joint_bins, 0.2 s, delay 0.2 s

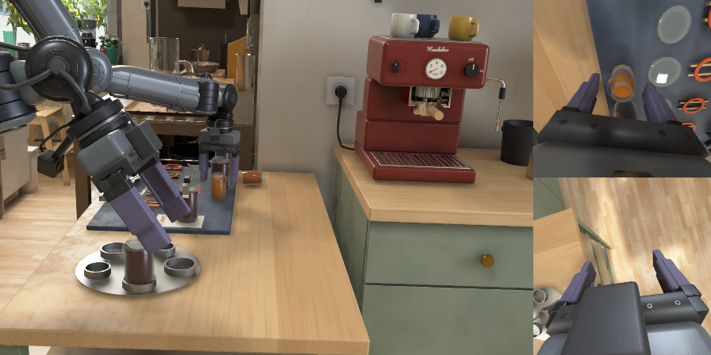R joints -13 1 10 126 -23 -78 21, 451 -290 1049, 56 -6 -82, -9 -100 1, 94. L joints 22 10 32 59 29 -82 14, 463 532 868, 0 0 -100, -97 26 0, 69. Torso joints 606. Base. Camera 550 -958 1302, 2 96 -28, 100 -1 4

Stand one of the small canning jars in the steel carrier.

128 128 128 128 128 128 128 255 128 128 128 128 128 128 128 173 128 128 128 128
